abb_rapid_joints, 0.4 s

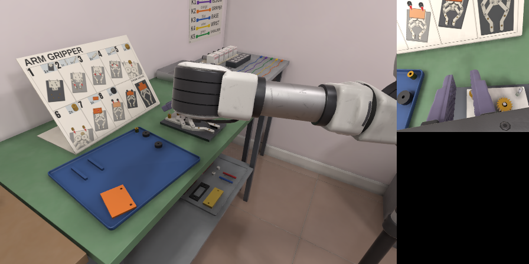R joints -32 95 106 107 147 75 -100, 869 -126 70, 80 14 -58, 16 -99 -1, 21. Torso joints 626. Base. Camera 362 499 467, 43 -73 -53, -85 -53 4
MoveAbsJ [-32.5,94.7,106.3,107.1,146.7,75.2,-99.9], vmax, fine, tool0;
g_MoveTo 20.7;
Set_torso [626.1];
Set_base [0.0,0.0,0.0];

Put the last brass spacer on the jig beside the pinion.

MoveAbsJ [-43.7,96.7,107.3,106.3,147.2,59.5,-91.3], vmax, fine, tool0;
g_MoveTo 28.7;
Set_torso [629.5];
Set_base [-0.1,0.0,0.0];
